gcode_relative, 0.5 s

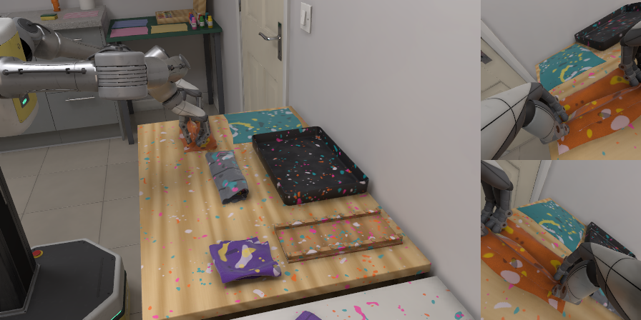R 603 -68 824, -9 1 -100, 100 2 -9, 10, tips 16 37 135, 24 63 135, 6 63 135, -11 63 131. L 611 115 824, -9 -14 -99, -100 -2 9, 5, tips 17 -40 134, 25 -61 135, 7 -61 135, -11 -61 132. Base. Camera 528 -1284 1427, 16 86 -49, 98 -20 -4

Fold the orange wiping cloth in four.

T1 G91 G1 X-5.4 Y-0.2 Z6.4 A0.2 B-2.2 C0.0 S20.0
T1 M100 (thumb) -0.9 -5.7 0.0
T1 M100 (index) -0.3 7.6 0.0
T1 M100 (middle) -0.1 7.1 0.1
T1 M100 (ring) 0.0 6.0 0.2
T2 G91 G1 X-4.6 Y0.1 Z5.5 A-0.1 B-1.7 C0.0 S16.8
T2 M100 (thumb) -0.9 6.3 -0.7
T2 M100 (index) 0.1 -7.3 -0.6
T2 M100 (middle) 0.2 -6.3 -0.1
T2 M100 (ring) 0.0 -6.7 0.0
